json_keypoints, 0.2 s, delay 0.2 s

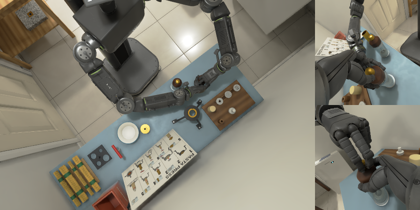R 560 139 119, -32 85 -42, 94 35 0, 41, tips 13 12 104, 20 66 105, 6 66 105, -8 37 46, -19 35 42. L 562 131 165, -1 0 -100, 21 98 0, 20, tips 13 -22 104, 20 -54 105, 5 -55 105, -8 -35 47, -18 -35 43. Base. Camera 525 -231 1255, -5 7 -100, 75 66 0
{"right": {"points": [598.8, 36.7, 169.7, 531.6, 127.7, 119.3, 589.0, 149.4, 119.2], "thumb": [13.5, 12.1, 104.3], "index": [20.2, 65.9, 105.1], "middle": [5.6, 66.3, 105.1], "ring": [-8.1, 36.7, 46.4], "little": [-18.8, 35.1, 42.3]}, "left": {"points": [562.8, 130.6, 284.7, 566.4, 150.2, 164.7, 557.7, 111.0, 164.7], "thumb": [13.3, -21.9, 104.3], "index": [19.6, -54.0, 104.8], "middle": [4.9, -55.3, 105.0], "ring": [-8.1, -34.6, 47.3], "little": [-18.2, -34.8, 43.0]}, "base": [0.0, 0.0, 0.000]}

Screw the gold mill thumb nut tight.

{"right": {"points": [598.8, 37.7, 168.4, 538.4, 131.3, 118.3, 581.8, 147.7, 118.1], "thumb": [12.5, 26.0, 102.3], "index": [20.0, 60.9, 105.0], "middle": [5.3, 60.5, 104.1], "ring": [-8.2, 36.7, 46.5], "little": [-18.5, 35.1, 42.3]}, "left": {"points": [563.8, 130.4, 283.4, 551.1, 150.6, 163.5, 575.4, 111.2, 163.3], "thumb": [13.2, -19.6, 103.3], "index": [19.5, -57.9, 104.9], "middle": [4.9, -59.1, 105.0], "ring": [-8.5, -34.4, 47.1], "little": [-17.7, -33.9, 43.8]}}
